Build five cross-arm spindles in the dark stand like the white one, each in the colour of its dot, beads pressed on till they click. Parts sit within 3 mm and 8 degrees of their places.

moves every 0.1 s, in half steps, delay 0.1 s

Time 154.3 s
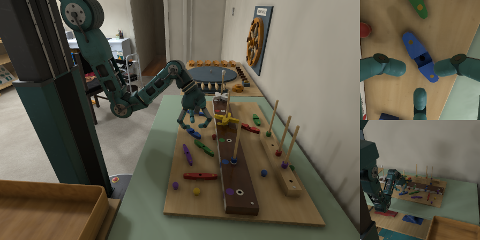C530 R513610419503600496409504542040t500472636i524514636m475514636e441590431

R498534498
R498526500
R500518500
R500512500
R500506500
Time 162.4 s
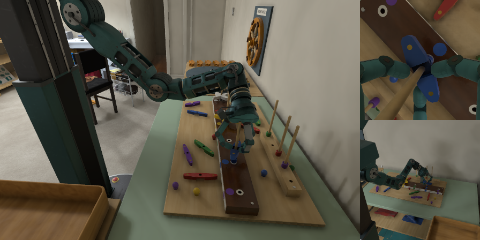C530 R544600366496593464485535593030t500477635i521512636m480512636e481566418

R500522500i498498499m501500500
Ri499499500
Rt500499500i501500500m499500500
Rt500498500i501501500m499501500
Rt500497500i502501500m498501500
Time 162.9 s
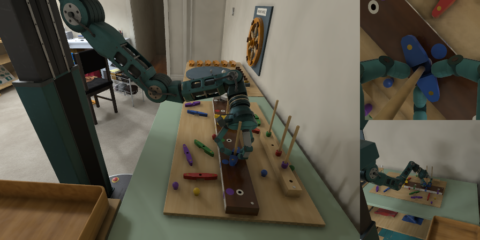C530 R544605366496593464485535592031t500477635i522513637m480512636e480567418

Rt500497500i502501500m497502500
Rt500497500i502501500
hold
Rt500498501
Rm499501501
hold
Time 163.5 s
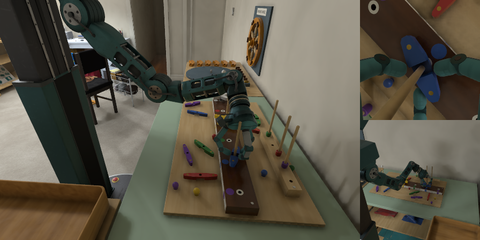C530 R544605366496593464485535593039t500472636i525514637m476514636e480567418

hold
R500472500t500505500i496497500m504498500
R500440500t500503499i497498498m503498498
R500412500t500502500i498499500m502499500
R500400500i499499500m501499500
R500390500t500501499i497498499m503498499
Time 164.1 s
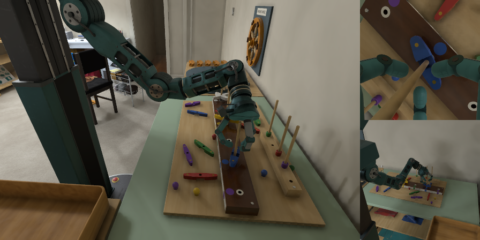C530 R544594366496593464485535592033t500475636i522513636m478512636e482565418

R497392505t500499500i500500501m500500501
R489408527502498500500t500502499i497499499m503498499
R481430555504496497500t500501501i500500501m500500501
R472472579505494497500t500501500i498499499m502499499
R467512595505492497500t500502499i497498498m503498498
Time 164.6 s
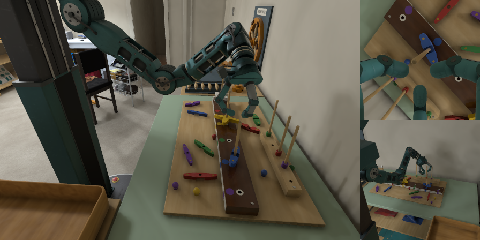C530 R542569372498594465484534593030t500476636i520511636m480511636e487559419

R465536599507490496500t500501500i500500501m499500500
R467544599507490496500i501501501
R467546597507490496500
R467544597509488496500
R467542597509488496500
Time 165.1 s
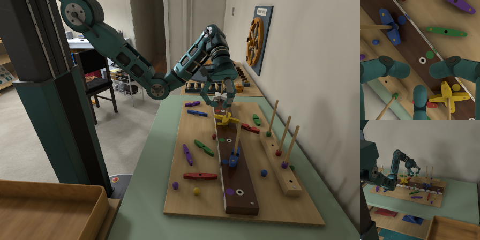C530 R533577397505595471478530593029t500477636i520511636m480511636e477571431

R467544597509486496500
R467544595510486498500
R467544595510484498500
R467542597510482498500
R467544597510482500500
